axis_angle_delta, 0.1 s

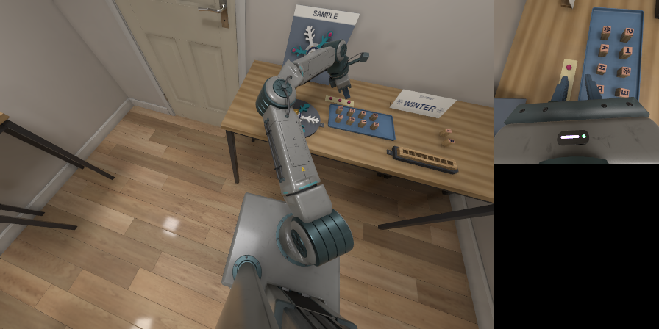R 720 -122 877, 13 -62 -78, -98 -19 -1, 32. Base. Head 14 63. Camera -15 166 1407, 44 11 -89, 25 -97 0

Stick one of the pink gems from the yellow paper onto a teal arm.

position: 1.6 -1.0 -1.2; rotation: -0.16 0.02 0.99 5.3
base: 0.0 0.0 0.0
